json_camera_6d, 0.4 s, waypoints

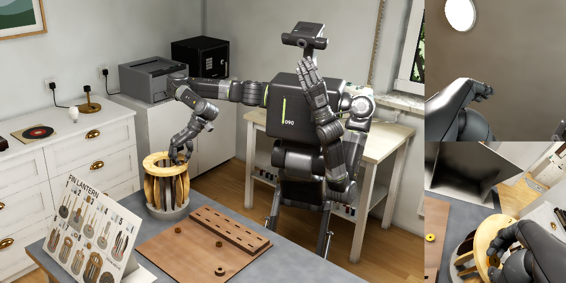R -117 77 1674, 0 90 43, -96 13 -26, 14, tips 9 32 123, 24 58 124, 6 64 125, -10 43 56, -22 42 51. L 329 -244 1476, -34 -82 47, 22 42 88, 96, tips 15 12 123, 21 -106 124, 4 -106 125, -13 -107 122, -28 -104 102. Base. Camera 1885, 0 -90 -44
{"right": {"position": [-0.117, 0.077, 1.674], "rotation": [0.291, 0.415, -0.862, -0.957, 0.127, -0.262], "gripper": 0.014, "thumb": [0.009, 0.032, 0.123], "index": [0.024, 0.058, 0.124], "middle": [0.006, 0.064, 0.125], "ring": [-0.010, 0.043, 0.056], "little": [-0.022, 0.042, 0.051]}, "left": {"position": [0.329, -0.244, 1.476], "rotation": [0.914, -0.403, -0.034, 0.216, 0.415, 0.884], "gripper": 0.096, "thumb": [0.015, 0.012, 0.123], "index": [0.021, -0.106, 0.124], "middle": [0.004, -0.106, 0.125], "ring": [-0.013, -0.107, 0.122], "little": [-0.028, -0.104, 0.102]}, "base": [0.000, 0.000, 0.000]}

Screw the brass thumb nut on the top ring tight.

{"right": {"position": [-0.119, 0.076, 1.676], "rotation": [0.243, 0.428, -0.871, -0.970, 0.103, -0.220], "gripper": 0.000, "thumb": [0.024, 0.058, 0.113], "index": [0.022, 0.051, 0.121], "middle": [0.005, 0.049, 0.118], "ring": [-0.011, 0.042, 0.057], "little": [-0.021, 0.041, 0.051]}, "left": {"position": [0.328, -0.244, 1.476], "rotation": [0.914, -0.404, -0.033, 0.216, 0.416, 0.883], "gripper": 0.096, "thumb": [0.015, 0.012, 0.123], "index": [0.021, -0.106, 0.124], "middle": [0.004, -0.106, 0.125], "ring": [-0.013, -0.107, 0.122], "little": [-0.028, -0.104, 0.102]}, "base": [0.000, 0.000, 0.000]}
